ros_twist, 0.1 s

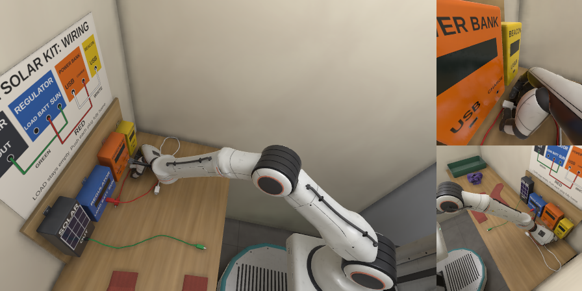R 856 -304 1, 55 10 -83, 20 -98 2, 16, tips 24 40 154, 25 93 157, 9 62 105, -14 57 94, -31 55 85. Camera 530 238 892, -2 -66 -75, -97 -15 16

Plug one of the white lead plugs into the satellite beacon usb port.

twist: {linear: {x: 0.002, y: 0.004, z: -0.001}, angular: {x: 0.00, y: 0.00, z: 0.00}}
gripper: {position: 0.016}
thumb: {thumb_x: 0.000, thumb_y: 0.000, thumb_z: 0.000}
index: {index_x: 0.000, index_y: 0.000, index_z: 0.000}
middle: {middle_x: 0.000, middle_y: 0.000, middle_z: 0.000}
ring: {ring_x: 0.000, ring_y: 0.000, ring_z: 0.000}
little: {little_x: 0.000, little_y: 0.000, little_z: 0.000}
